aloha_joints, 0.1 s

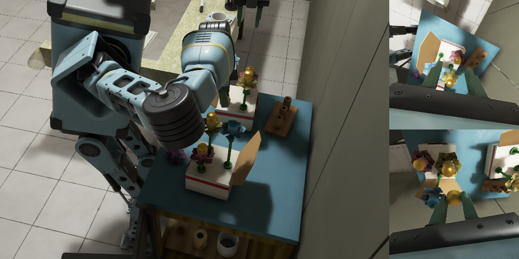R joints 139 54 -108 136 -79 82 -94, 344 -215 320, 19 -2 -98, 12 99 1, 29. L joints 124 29 -92 99 108 -94 -25, 443 110 359, 0 0 -100, 100 -10 0, 47. Torso joints 491. Base. Camera 232 -992 1055, 2 67 -74, 100 -2 1
[2.157, 0.514, -1.610, 1.736, 1.889, -1.646, -0.441, 0.43, 2.421, 0.941, -1.891, 2.373, -1.387, 1.431, -1.639, 0.26, 0.491, 0.000, 0.000, 0.000]

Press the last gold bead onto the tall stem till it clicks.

[2.157, 0.515, -1.610, 1.735, 1.889, -1.646, -0.441, 0.43, 2.451, 1.061, -1.876, 2.307, -1.368, 1.516, -1.814, 0.19, 0.491, 0.000, 0.000, 0.000]
